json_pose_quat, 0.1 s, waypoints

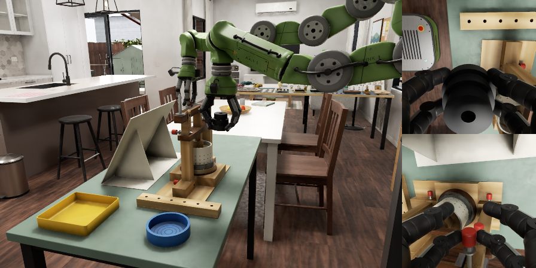R 703 -193 281, 0 26 -97, -3 -97 -26, 30, tips 18 -23 147, 18 23 146, -18 14 148, -18 -14 148. L 483 90 265, 3 -2 -100, 100 -3 3, 37, tips 19 26 146, 18 -27 146, -18 -27 146, -18 26 146. Base. Camera 259 948 479, 31 -91 -26, -95 -31 -2
{"right": {"position": [0.703, -0.193, 0.281], "rotation": [0.130, -0.991, 0.016, 0.000], "gripper": 0.030, "thumb": [0.018, -0.023, 0.147], "index": [0.018, 0.023, 0.146], "middle": [-0.018, 0.014, 0.148], "ring": [-0.018, -0.014, 0.148]}, "left": {"position": [0.483, 0.090, 0.265], "rotation": [0.016, 0.717, 0.697, 0.003], "gripper": 0.037, "thumb": [0.019, 0.026, 0.146], "index": [0.018, -0.027, 0.146], "middle": [-0.018, -0.027, 0.146], "ring": [-0.018, 0.026, 0.146]}, "base": [0.000, 0.000, 0.000]}

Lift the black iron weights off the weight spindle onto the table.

{"right": {"position": [0.705, -0.193, 0.280], "rotation": [0.131, -0.991, 0.022, 0.000], "middle": [-0.018, 0.004, 0.144], "ring": [-0.018, -0.004, 0.144]}, "left": {"position": [0.480, 0.100, 0.145], "rotation": [-0.001, 0.723, 0.691, 0.001], "gripper": 0.023, "thumb": [0.018, 0.000, 0.135], "index": [0.018, 0.009, 0.129], "middle": [-0.018, 0.009, 0.129], "ring": [-0.018, -0.010, 0.129]}}
